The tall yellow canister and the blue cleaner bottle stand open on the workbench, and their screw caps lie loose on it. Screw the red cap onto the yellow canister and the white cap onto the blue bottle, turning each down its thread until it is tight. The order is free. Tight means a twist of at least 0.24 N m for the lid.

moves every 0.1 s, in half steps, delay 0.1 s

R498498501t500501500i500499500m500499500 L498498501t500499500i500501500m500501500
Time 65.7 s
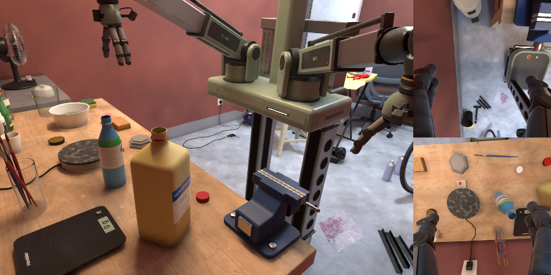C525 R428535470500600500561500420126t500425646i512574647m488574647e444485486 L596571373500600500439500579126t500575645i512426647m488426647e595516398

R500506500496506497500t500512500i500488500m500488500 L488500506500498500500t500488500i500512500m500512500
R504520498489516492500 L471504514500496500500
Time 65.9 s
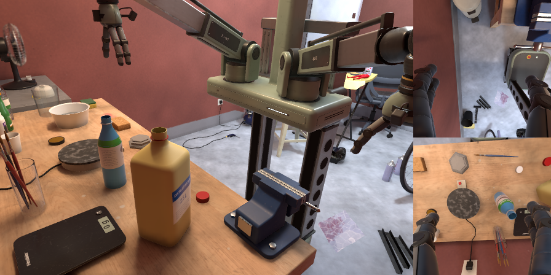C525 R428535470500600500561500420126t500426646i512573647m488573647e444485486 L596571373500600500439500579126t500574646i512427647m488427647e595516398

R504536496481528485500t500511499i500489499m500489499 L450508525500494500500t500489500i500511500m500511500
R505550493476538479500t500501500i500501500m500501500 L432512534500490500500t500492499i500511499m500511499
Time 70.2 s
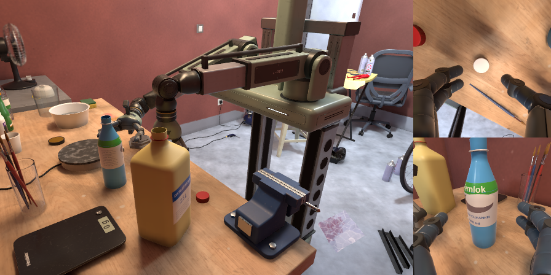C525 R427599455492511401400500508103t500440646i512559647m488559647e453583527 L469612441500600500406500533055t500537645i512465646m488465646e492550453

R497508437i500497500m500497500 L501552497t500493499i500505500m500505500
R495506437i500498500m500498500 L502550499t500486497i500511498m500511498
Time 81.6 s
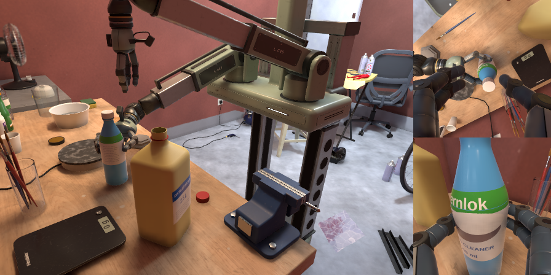C525 R427599438492511401400500508061t500459645i512537646m488537646e451583512 L443549443500600500498500400050t500534645i512467646m488467646e465496452

R500514500
hold
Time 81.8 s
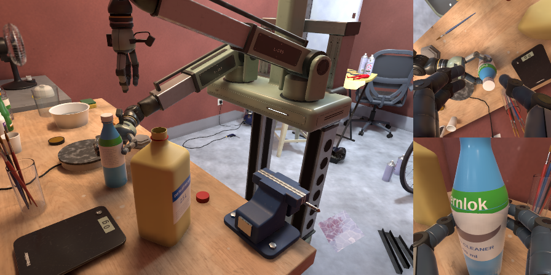C525 R426601438492511401400500508061t500459645i512537646m488537646e450585512 L443549443500600500498500400050t500534645i512467646m488467646e465496452

R502500499
hold
hold
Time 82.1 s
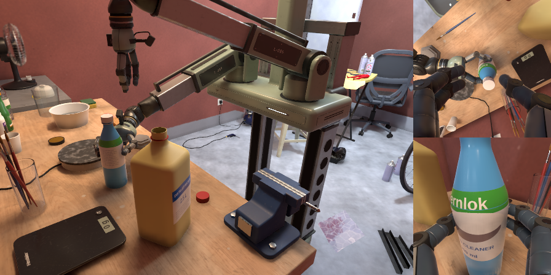C525 R426601438492511401400500508061t500459645i512537646m488537646e450586512 L443549443500600500498500400050t500534645i512467646m488467646e465496452

R501500502t500513499i500490499m500490499
Rt500499500i500499500m500499500
Rt500498500i500502500m500502500
Rt500496500i500504500m500504500
Rt500491500i500512500m500512500
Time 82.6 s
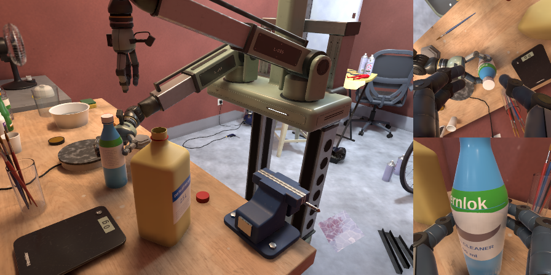C525 R426601438492511401400500508066t500456645i512539647m488539647e450586512 L443549443500600500498500400050t500534645i512467646m488467646e465496452

R502498504t500480499i500524499m500524499
R503496514t500484500i500520500m500519500
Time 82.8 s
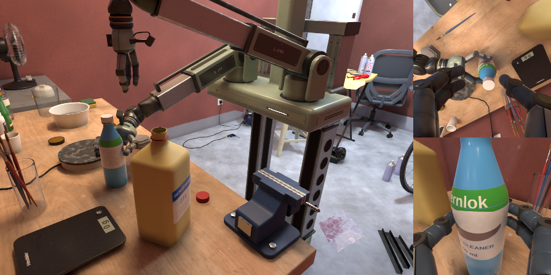C525 R426602438492511401400500508076t500452645i512544647m488545647e450586512 L443549443500600500498500400050t500534645i512467646m488467646e465496452

R504494530t500490500i500512500
R504492547i500503500m500503500
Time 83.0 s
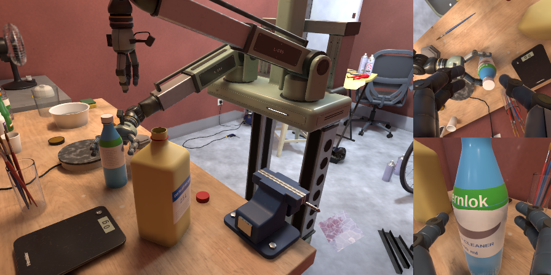C525 R427601439492511401400500508103t500439645i512559647m488559647e451586513 L443549443500600500498500400050t500534645i512467646m488467646e465496452

R505490558
R505490563t500501500
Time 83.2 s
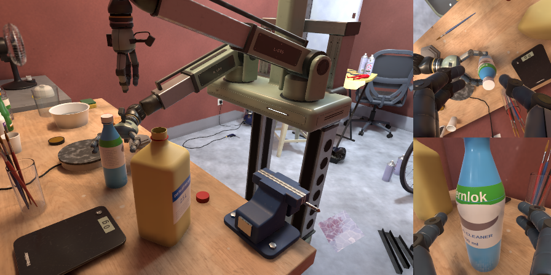C525 R427601444492511401400500508105t500438645i512560647m488560647e451585516 L443549443500600500498500400050t500534645i512467646m488467646e465496452

R506492560
R505494554
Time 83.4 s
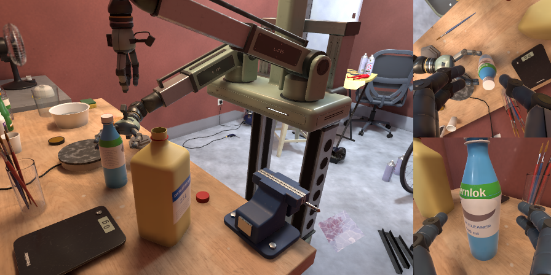C525 R427600449492511401400500508105t500439645i512560647m488560647e452584521 L443549443500600500498500400050t500534645i512467646m488467646e465496452

R505494545
R503494528
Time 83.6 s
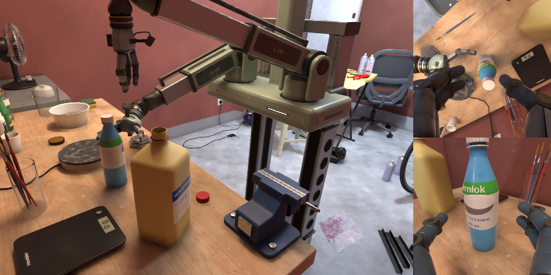C525 R428600454492511401400500508104t500439645i512560647m488560647e453584525 L443549443500600500498500400050t500534645i512467646m488467646e465496452

R502496513
hold
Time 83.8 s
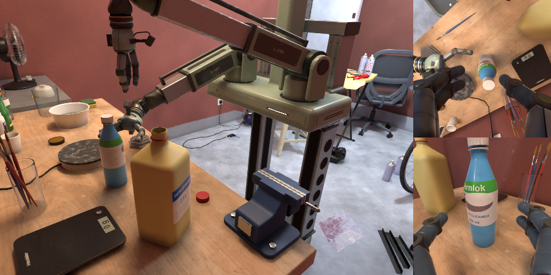C525 R428599456492511401400500508104t500439645i512560647m488560647e453583528 L443549443500600500498500400050t500534645i512467646m488467646e465496452

hold
R515500504501492511500t500506500i500495500m500494500 L511502490506490504500t500507500i500493500m500493500
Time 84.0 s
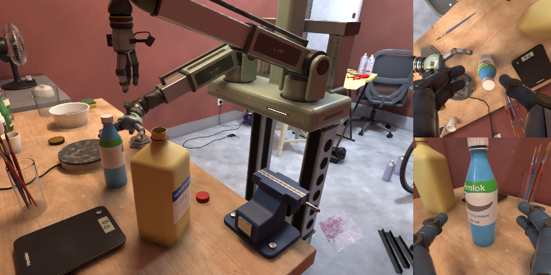C525 R428599457492511401400500508104t500439645i512560647m488560647e453583528 L443549443500600500498500400050t500534645i512467646m488467646e465496452

R530502507505484522500t500512500i500488500m500488500 L520506478513478507500t500519500i500482500m500481500
R549502509507474537500m500488500 L536510464523464511500t500530500i500474500m500473500
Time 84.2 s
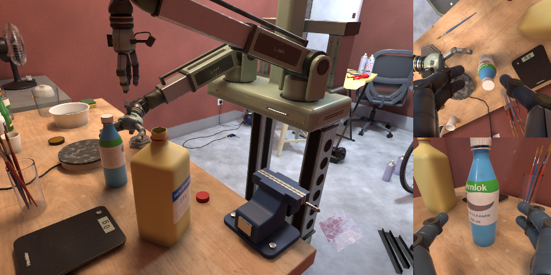C525 R429599457494511401400497505099t500442645i512558647m488558647e453583528 L444550442499600502501502400055t500537645i512464646m488465646e466496452

R560502508510468546500t500508500i500488500m500488500 L546512454529454512500t500536500i500468501m500468501
R571504502509458558500t500504500i500488500m500488500 L558516442538440512500t500525500
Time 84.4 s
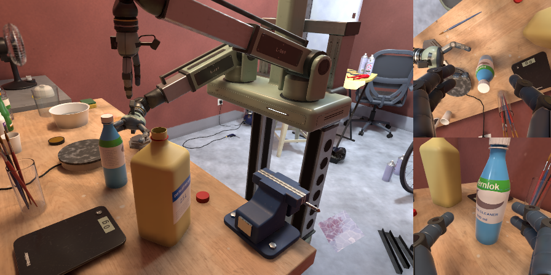C525 R434600458501513401401485497083t500450645i512550647m488550647e454583529 L447551439495599509513509401091t500556646i512448647m488447647e470498447

R579506496511452566500t500504500i500495500m500495500 L567518433542432512500t500512500
R580508486509446572500t500505500i500495500m500495500 L570520426547426512500t500504499i500493499m500493499
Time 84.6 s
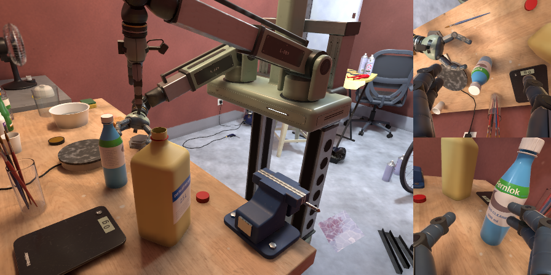C525 R440600458511517402407468484075t500452645i512543647m488543647e454581529 L452552434489598519530521407125t500574646i512431647m488431647e477500438

R580508480510444573500t500508500i500497500m500497500 L574520425550424511500
R576510473507442572500t500499500i500496500m500496500 L573516423552424510500
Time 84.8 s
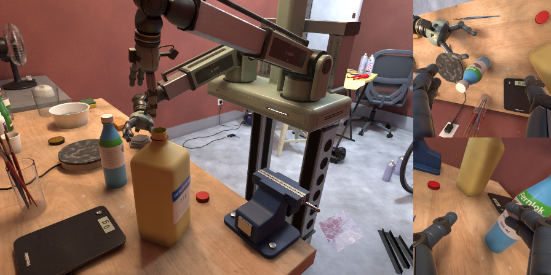C525 R448601457522523405420449469071t500454645i512542647m488542647e455579527 L458554428479594529549535420126t500574646i512428647m488428647e487503428

R571510468505440572500t500508500i500489499m500489499 L570512422554426509500
R567510464504438570500t500503500i500498500m500498500 L567510419555430511500
